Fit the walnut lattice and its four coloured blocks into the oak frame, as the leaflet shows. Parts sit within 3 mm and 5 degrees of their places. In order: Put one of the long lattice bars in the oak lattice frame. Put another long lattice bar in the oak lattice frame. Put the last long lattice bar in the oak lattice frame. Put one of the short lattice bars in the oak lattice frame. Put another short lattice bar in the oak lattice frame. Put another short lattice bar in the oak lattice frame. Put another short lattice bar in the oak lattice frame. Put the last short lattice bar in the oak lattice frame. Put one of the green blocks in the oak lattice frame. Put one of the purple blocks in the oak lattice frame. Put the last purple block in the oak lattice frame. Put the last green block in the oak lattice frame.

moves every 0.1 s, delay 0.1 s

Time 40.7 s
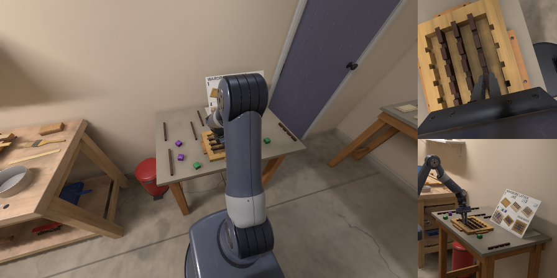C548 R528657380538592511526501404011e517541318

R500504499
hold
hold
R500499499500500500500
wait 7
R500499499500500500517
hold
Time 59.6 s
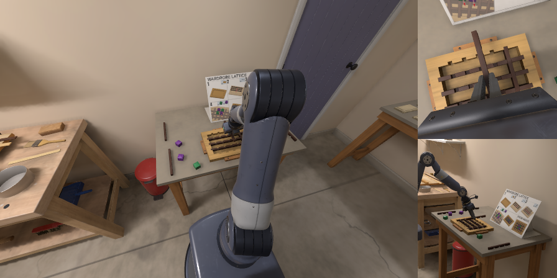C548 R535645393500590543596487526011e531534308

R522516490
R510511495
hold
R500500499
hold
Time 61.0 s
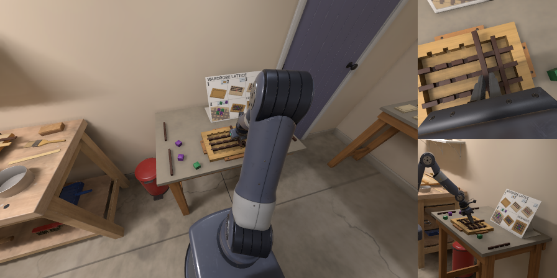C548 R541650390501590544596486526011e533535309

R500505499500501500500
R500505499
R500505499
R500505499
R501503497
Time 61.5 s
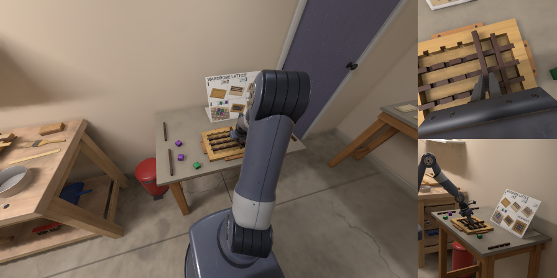C548 R541653390502590544596486525011e533536311

R501501496
R501501497499500500500
R500501499497500499500
R499501499
R498501498499500501500
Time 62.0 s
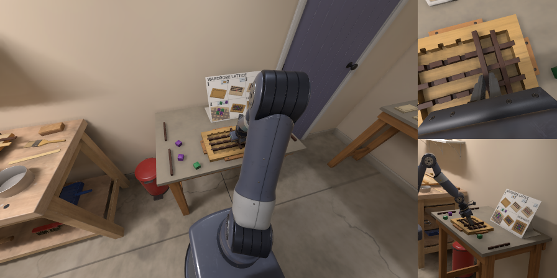C548 R541654389502591542596486525011e533536312

R499502498499500505500
R499504498497500511500
R499504499497500512500
R499505499
R499505499
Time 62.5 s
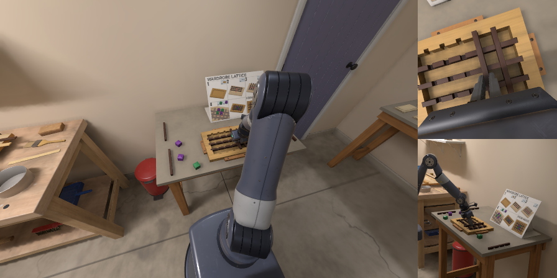C548 R541655389490592539597499526011e536538314

R499505499500500501500
R499505498
hold
hold
hold
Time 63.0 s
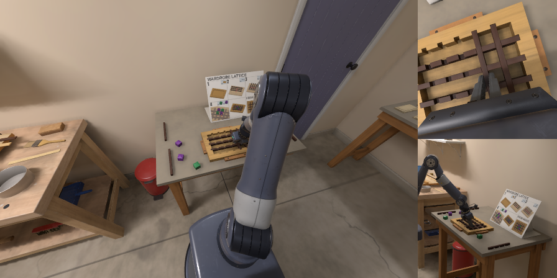C548 R541657389490592539597499526011e537538315

R500499499500500500500
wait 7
R500499499500500500517
hold
hold
hold
R500498500
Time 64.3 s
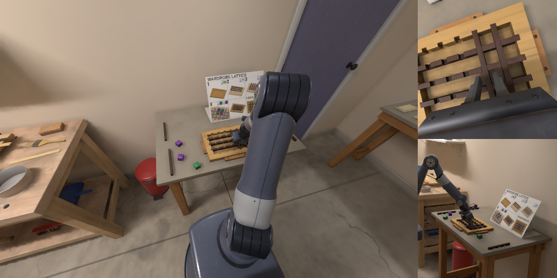C548 R541657389490592539597499526028e537538315

R497487499
R492475496
R478472490499500500500
R463478484
R454486481499500500500
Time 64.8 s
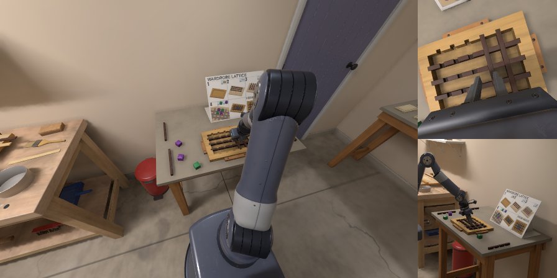C548 R534648386490592538597500526028e531533305

R452493479499500500500
R451498479499500500500
R450500479499500500500
R451500479499500500500
R451499479499500500500
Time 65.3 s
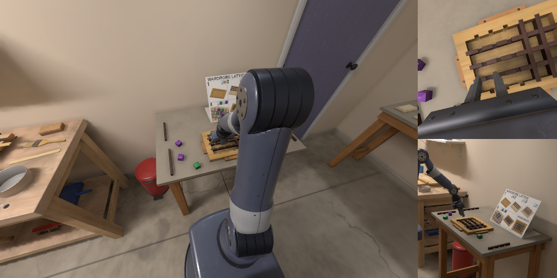C548 R507645375491593537597499526028e522529296

R450499479
R450500479499500501500
R451500479498500500500
R451500480
R451500480
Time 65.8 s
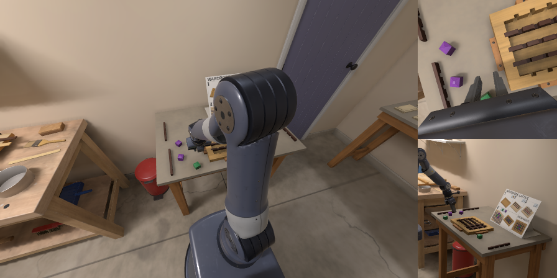C548 R480645363492593535597499526028e512529293

R451500479499500501500
R452501479
R453503480498500500500
R461507484
R472512488
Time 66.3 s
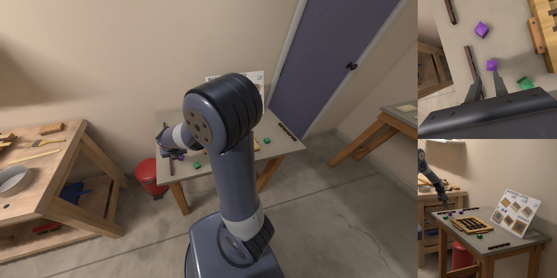C548 R453646352492594533597499525028e500532292

R486509493
R496503498
R501500500
hold
hold
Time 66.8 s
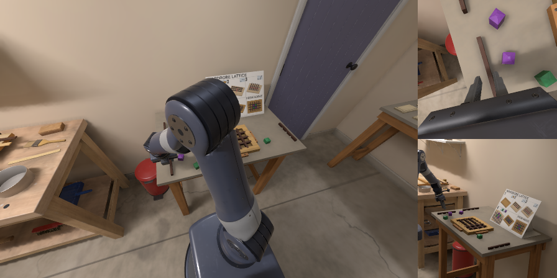C548 R448649349492594533597500525028e497534293

hold
hold
R502499501
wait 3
R502507499
R503514498
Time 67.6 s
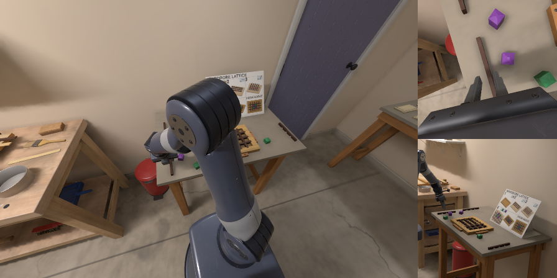C548 R448649350491594533597500525028e497534294

R502518500500499500500
R501518502
R501515502
R501510501
R500505501
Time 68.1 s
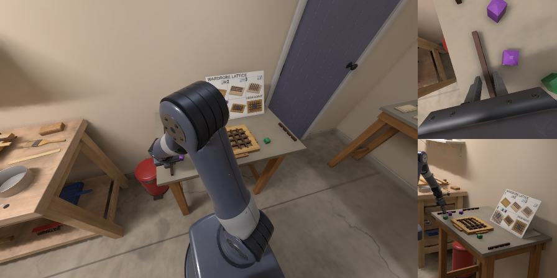C548 R448658350491594533596500526028e492537298

hold
hold
R501499499
R501499499500500500472
hold
hold
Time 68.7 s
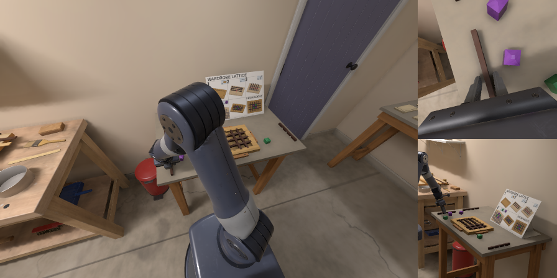C548 R448659350491594533596500526028e492538298

hold
hold
hold
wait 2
R501498500
R503488501
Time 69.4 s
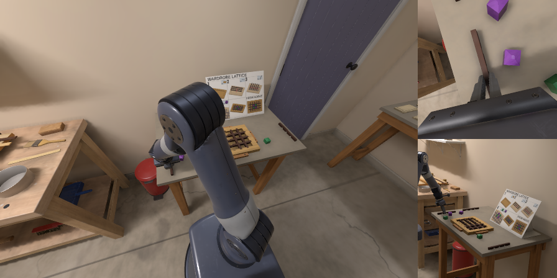C548 R448659350491594533596500526011e492537298

R506476502
R517470507
R530471513501500499500
R540478517501500498500
R544486519501501498500
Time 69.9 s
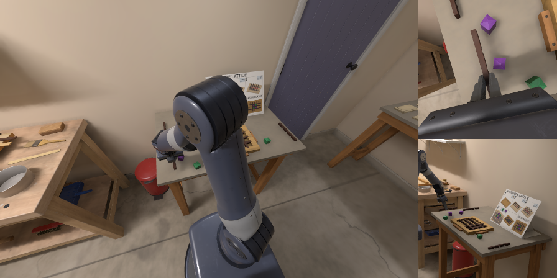C548 R457647354492594533596499527011e505531293

R546492520501501498500
R548496521501500497500
R548499521501500497500
R547500521501500498500
R547499520501500498500
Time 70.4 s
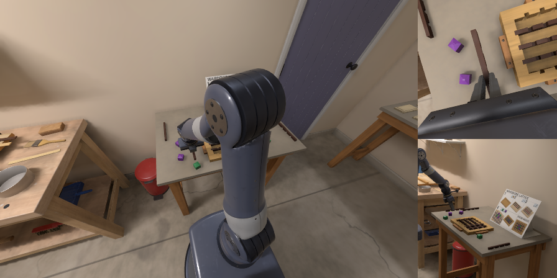C548 R483644366496594535596495526011e514530294

R547499520502500497500
R548500521502501497500
R548500521
R547499520501500498500
R546500520501500497500
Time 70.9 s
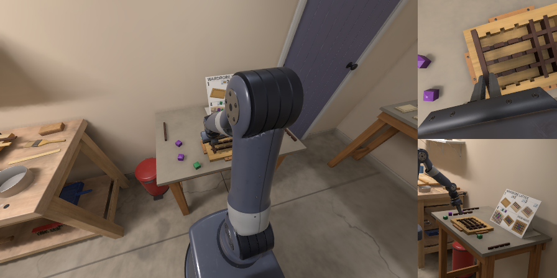C548 R509644377499593537596491526011e522530298

R545504520501500497500
R542508519502500498500
R532513514
R522516509501501499500
R511511504
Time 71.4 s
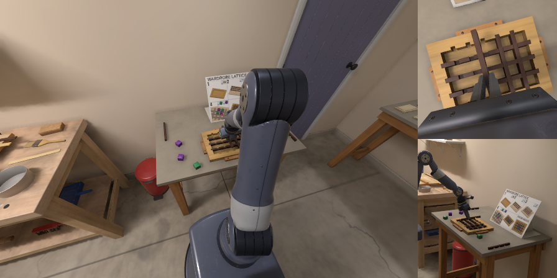C548 R529648387502592539596487525011e528534308

R503503501500500499500
hold
R499500499
hold
R500502499
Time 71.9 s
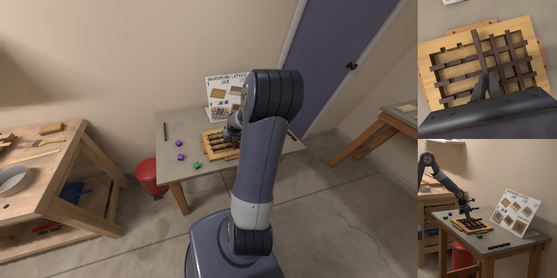C548 R531650388503592539596486525011e528534309

R500504499
R500505499
R500505499
R500505499
R500504499
